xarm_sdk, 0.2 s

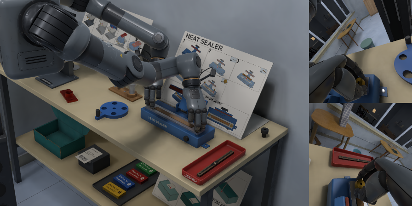R 592 -114 72, 1 -1 -100, -27 -96 1, 16, tips 16 32 123, 25 65 125, 6 63 124, -14 43 56. L 505 103 73, 0 -1 -100, 55 84 -1, 15, tips 17 -31 123, 25 -61 123, 6 -65 124, -14 -43 56. Base. Camera -171 -1378 1001, 37 79 -50, 91 -41 2
right.set_servo_cartesian([592.3, -114.4, 71.9, 179.6, -0.5, -15.6])
right.set_gripper_position(143)
right.move_thumb(15.7, 31.6, 123.0)
right.move_index(25.2, 65.4, 124.5)
right.move_middle(5.6, 63.1, 123.9)
right.move_ring(-13.6, 42.8, 55.9)
left.set_servo_cartesian([505.4, 103.0, 72.7, -179.6, 0.3, 146.9])
left.set_gripper_position(135)
left.move_thumb(17.2, -31.5, 122.6)
left.move_index(24.8, -61.3, 122.9)
left.move_middle(5.6, -65.2, 123.6)
left.move_ring(-13.6, -43.3, 56.1)
base.move(0.0, 0.0, 0.0)

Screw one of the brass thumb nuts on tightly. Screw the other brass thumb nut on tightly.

right.set_servo_cartesian([592.5, -115.0, 74.6, 179.5, -0.1, -15.8])
right.set_gripper_position(9)
right.move_thumb(20.3, 50.0, 116.9)
right.move_index(24.3, 56.9, 121.8)
right.move_middle(5.6, 56.4, 120.8)
right.move_ring(-13.4, 42.4, 56.3)
left.set_servo_cartesian([507.8, 100.0, 73.3, -179.6, 0.6, 146.7])
left.set_gripper_position(5)
left.move_thumb(16.0, -46.8, 117.6)
left.move_index(24.4, -56.9, 121.6)
left.move_middle(5.6, -55.0, 119.5)
left.move_ring(-13.5, -43.3, 56.2)
base.move(-0.1, 0.0, 0.0)
